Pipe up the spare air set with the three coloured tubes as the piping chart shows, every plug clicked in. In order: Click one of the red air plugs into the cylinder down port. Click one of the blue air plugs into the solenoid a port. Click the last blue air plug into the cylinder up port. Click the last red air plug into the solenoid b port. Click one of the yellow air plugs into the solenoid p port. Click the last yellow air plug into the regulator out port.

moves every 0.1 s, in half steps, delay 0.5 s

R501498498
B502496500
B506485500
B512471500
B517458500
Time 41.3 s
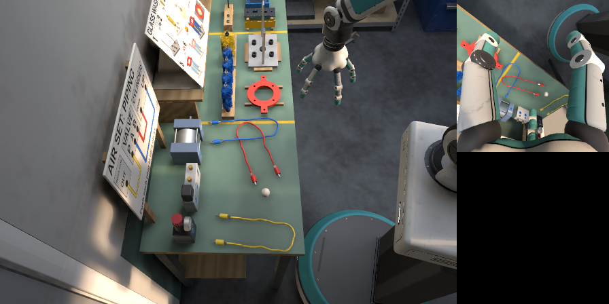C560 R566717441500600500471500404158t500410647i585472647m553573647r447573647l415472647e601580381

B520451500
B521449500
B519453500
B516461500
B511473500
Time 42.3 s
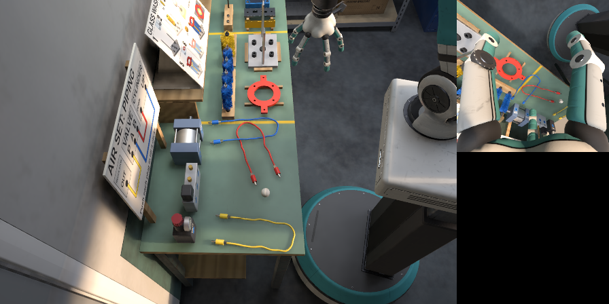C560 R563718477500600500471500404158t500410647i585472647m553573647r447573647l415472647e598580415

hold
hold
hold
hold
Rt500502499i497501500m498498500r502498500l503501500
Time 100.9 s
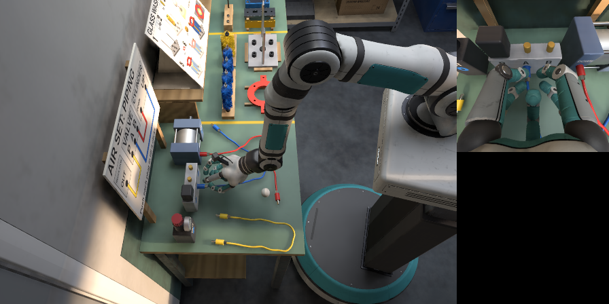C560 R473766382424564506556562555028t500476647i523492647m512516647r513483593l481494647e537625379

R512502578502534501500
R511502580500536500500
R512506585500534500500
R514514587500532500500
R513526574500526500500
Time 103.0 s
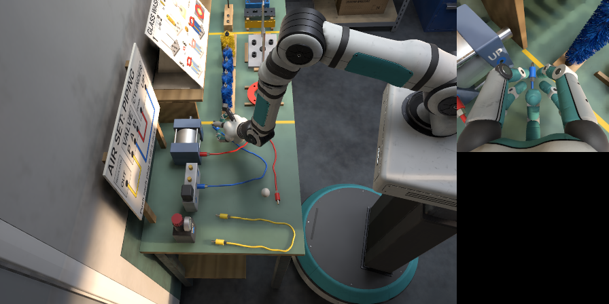C560 R480777439447564555579562504028t500476647i523492647m512516647r513483593l481494647e535636400

R501504503
hold
hold
hold
hold
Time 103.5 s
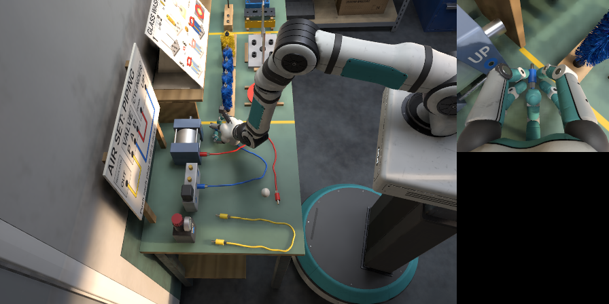C560 R477784442447565555578562502028t500476647i523492647m512516647r513483593l481494647e534644402

Rm494493500l508503500
hold
Rl508503500
Rm495494500l507502500
Rm495493499l508503499
Rm494494499l508503499
R502500501m492492497l510504497
Rm489490493l513507493
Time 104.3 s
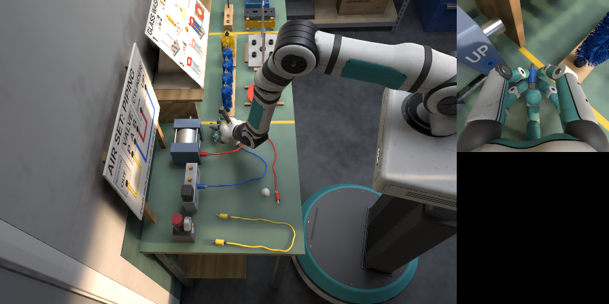C560 R477785443447565555578562502024t500476647i523492647m509512647r513483593l485495647e534645402

Rm488491492l514508491
Rm489496494
hold
hold
R502490501500496500500
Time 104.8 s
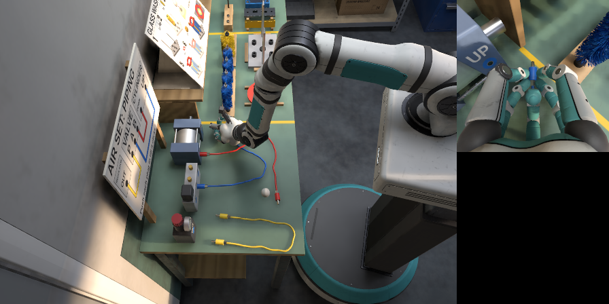C560 R477785443447564555578562502022t500476647i523492647m508508650r513483593l489495650e534645402

R502482501500488500500
R502476504500478500500
R505478503500470500500
R503478502500464500500
R503482502500464500500
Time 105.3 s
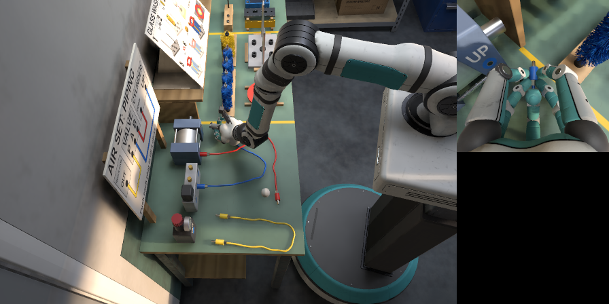C560 R477785443447564555578562502022t500476647i523492647m508509650r513483593l491495649e534645402

R504482501499464502500
R504482498499462502500
R504484498500462500500
R503484495500464500500
R504488491500464500500
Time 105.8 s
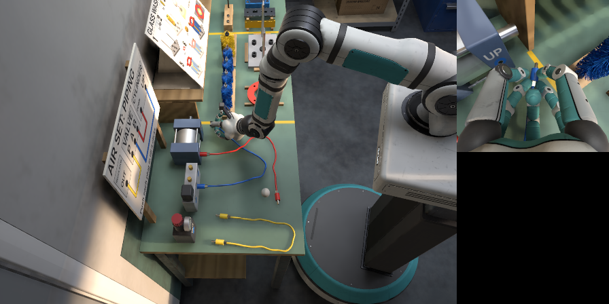C560 R476780442437565543576562520024t500476647i523492647m505513650r513483593l493495648e537639409

R504490486499466502500
R506494484499474502500
R504496483500482500500
R503498488
hold
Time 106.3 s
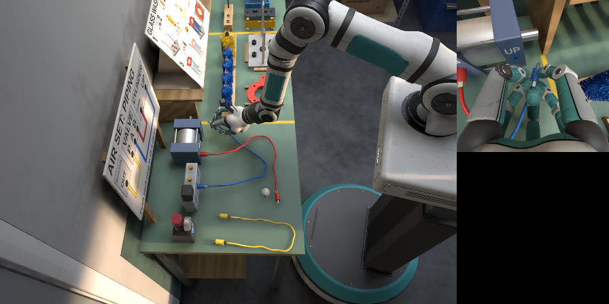C560 R477775441426565519565561545024t500476647i523492647m505514650r513483593l494495647e542635419

hold
hold
hold
hold
hold
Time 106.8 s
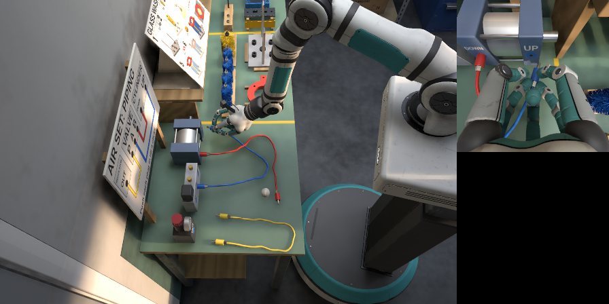C560 R477774436424564504555561557024t500476647i523492647m504514650r513483593l494495647e545634423

R501498498
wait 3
R493496496498492499500
R488494489498486496500
R487492491499486494500
R488492492501488496500
R492496494
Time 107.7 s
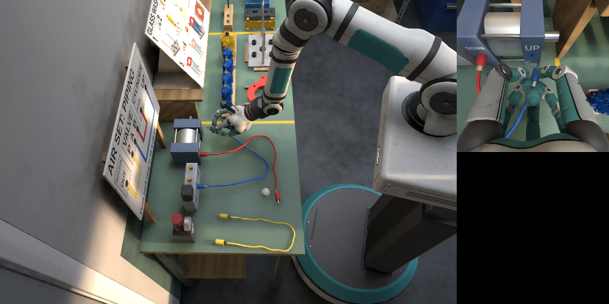C560 R477775436424564504554561557024t500476647i523492647m504514650r513483593l494495647e544635423

R492498497
R493498500
R492498502
R495498504
R498496506
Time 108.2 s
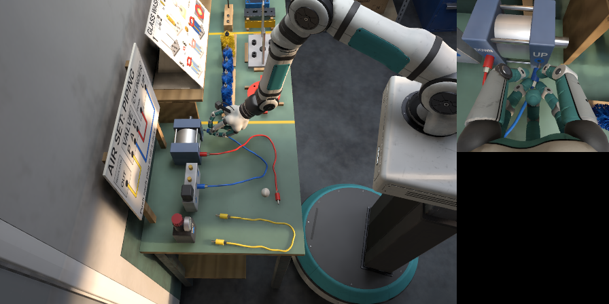C560 R474774434426567495550560562024t500476647i523492647m504514650r513483593l494495647e545633423

R497496508
R494496508
hold
hold
Rm494490494
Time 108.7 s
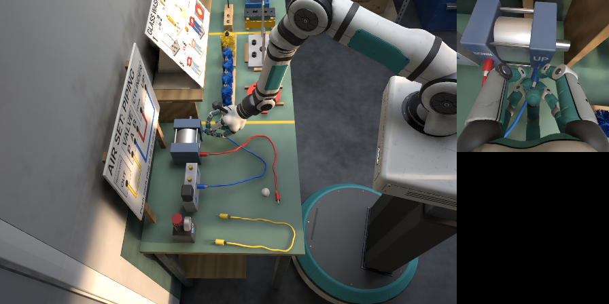C560 R472774434426567495550560562024t500476647i523492647m503515650r513483593l495495647e544634423

Rm494492495
Rm495493495
hold
Rm495493496l510505494
Rm495493496
